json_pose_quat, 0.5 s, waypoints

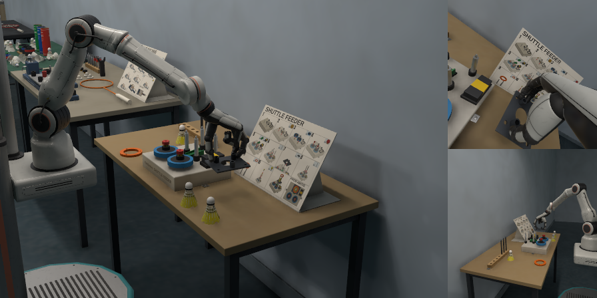R 578 -364 155, 0 -1 -100, 100 -7 0, 76, tips 21 18 177, 34 113 178, 8 116 178, -14 61 79, -31 60 72. Base. Camera -409 -1990 875, 49 80 -35, 86 -52 0
{"arm": {"position": [0.578, -0.364, 0.155], "rotation": [0.004, 0.731, 0.682, -0.004], "gripper": 0.076, "thumb": [0.021, 0.018, 0.177], "index": [0.034, 0.113, 0.178], "middle": [0.008, 0.116, 0.178], "ring": [-0.014, 0.061, 0.079], "little": [-0.031, 0.060, 0.072]}, "base": [0.000, 0.000, 0.000]}

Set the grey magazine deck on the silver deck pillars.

{"arm": {"position": [0.587, -0.278, 0.188], "rotation": [0.000, 0.507, 0.862, 0.000], "gripper": 0.061, "thumb": [0.021, 0.032, 0.175], "index": [0.033, 0.107, 0.178], "middle": [0.010, 0.107, 0.176], "ring": [-0.014, 0.062, 0.079], "little": [-0.031, 0.060, 0.073]}}
